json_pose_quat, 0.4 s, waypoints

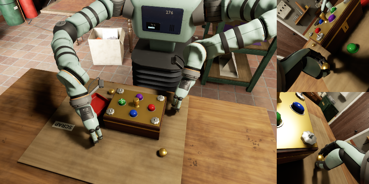R 668 -109 39, 0 0 -100, 78 62 0, 17, tips 12 25 104, 20 54 105, 5 56 105. L 473 137 38, 0 1 -100, -98 19 0, 17, tips 12 -24 104, 21 -53 106, 5 -54 105. Base. Camera 946 119 558, -68 -20 -70, -26 97 -2
{"right": {"position": [0.668, -0.109, 0.039], "rotation": [0.000, -0.434, -0.901, 0.000], "gripper": 0.017, "thumb": [0.012, 0.025, 0.104], "index": [0.020, 0.054, 0.105], "middle": [0.005, 0.056, 0.105]}, "left": {"position": [0.473, 0.137, 0.038], "rotation": [0.002, -0.635, 0.772, 0.001], "gripper": 0.017, "thumb": [0.012, -0.024, 0.104], "index": [0.021, -0.053, 0.106], "middle": [0.005, -0.054, 0.105]}, "base": [0.000, 0.000, 0.000]}

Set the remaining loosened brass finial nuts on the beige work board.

{"right": {"position": [0.668, -0.109, 0.028], "rotation": [0.000, -0.435, -0.900, -0.001], "gripper": 0.004, "thumb": [0.013, 0.040, 0.100], "index": [0.019, 0.047, 0.103], "middle": [0.005, 0.048, 0.102]}, "left": {"position": [0.473, 0.137, 0.028], "rotation": [0.002, -0.635, 0.773, 0.000], "gripper": 0.003, "thumb": [0.015, -0.039, 0.099], "index": [0.019, -0.044, 0.103], "middle": [0.005, -0.050, 0.104]}}
